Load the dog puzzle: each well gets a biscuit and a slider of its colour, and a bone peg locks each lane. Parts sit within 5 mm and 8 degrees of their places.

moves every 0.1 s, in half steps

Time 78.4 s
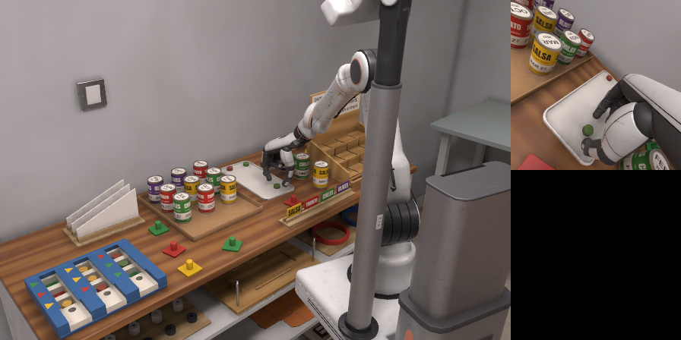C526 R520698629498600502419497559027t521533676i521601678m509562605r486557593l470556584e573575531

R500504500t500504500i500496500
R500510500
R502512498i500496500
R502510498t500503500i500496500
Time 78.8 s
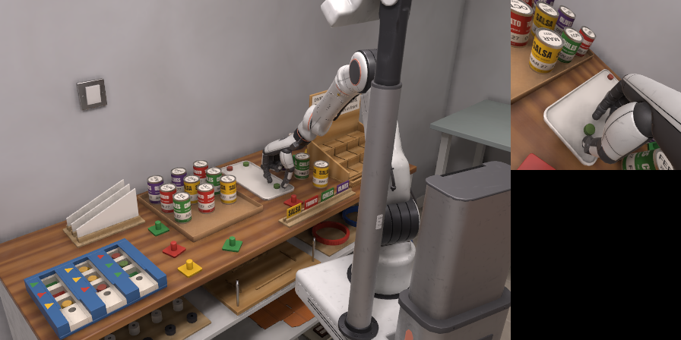C526 R520700630498600502419497559021t521537676i521597678m509562605r486557593l470556584e573576532

R502508498t500503500i500496500
R500506498t500503500i500495500
R502504498t500503500i500495500
R502500498t500503500i500495500
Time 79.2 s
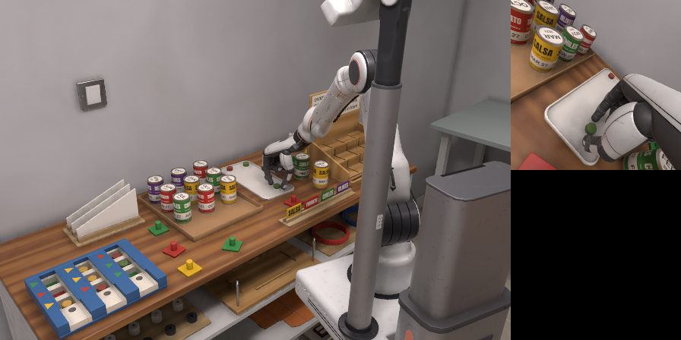C526 R520702630498600502419497559016t521540676i522591678m509562605r486557593l470556584e573576533

Rt500504500i500495500
Rt500504500i500495500
Rt500504500i500495500
Rt500504500i501495500
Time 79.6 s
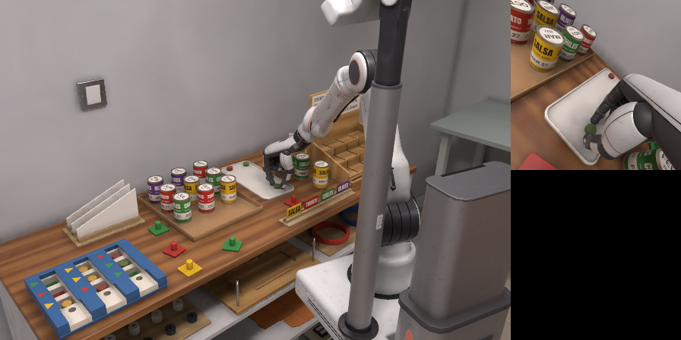C526 R520702629498600502419497559009t521543677i522585678m509562605r486557593l470556584e573576533

R500496500t500504500i501495500
R500490498t500501499i500498499
R498478494t500503499i500497499m500500497r500501498l500500498
R495468486t500505499i500495499m500500496r500501496l500500497
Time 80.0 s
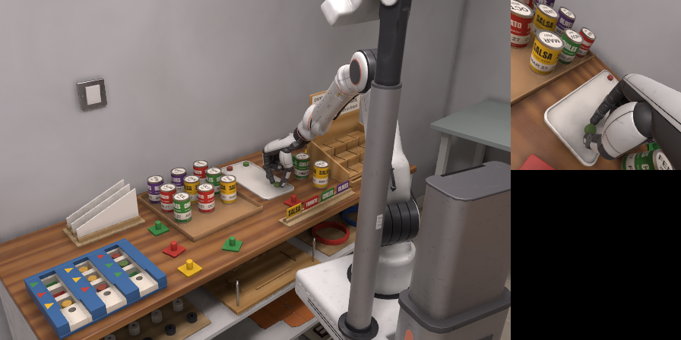C526 R519699629498600502419497559008t521543676i522584678m509562604r486557592l470556583e573575532

R486462469m500499495l500500496
R472458448500502502500r499500497
R455460423500504500500
R442464406500504500500m500500498r500501498l501501499
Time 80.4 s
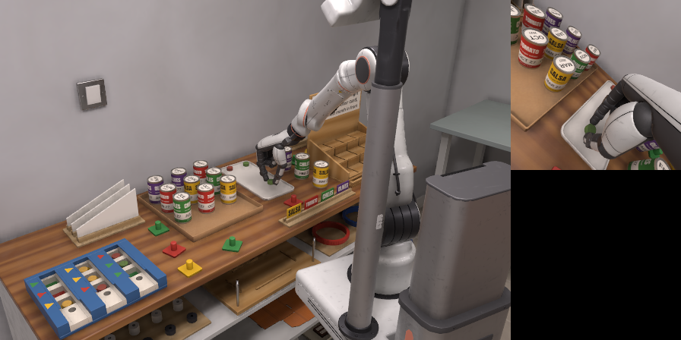C526 R512690616497600502421496561007t521544677i522583679m509562600r486557589l469556580e574571520

R433472396500504500500
R433478396500504500500
R435484402498504500500
R438486408498504502500
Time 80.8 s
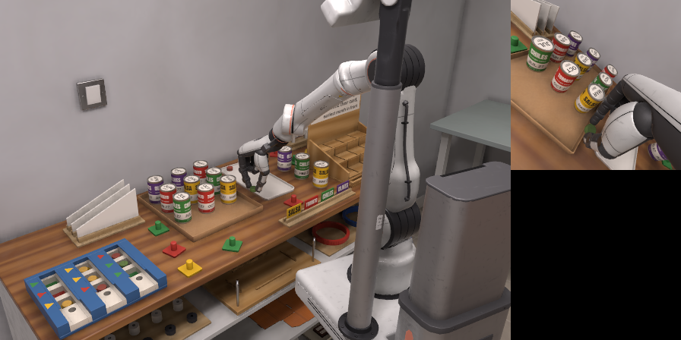C526 R497686594498600503423496564007t521544677i522583679m509562599r486558588l470557579e577568504

R442490418
R449492427498502502500
R453494433496504500500
R453494433
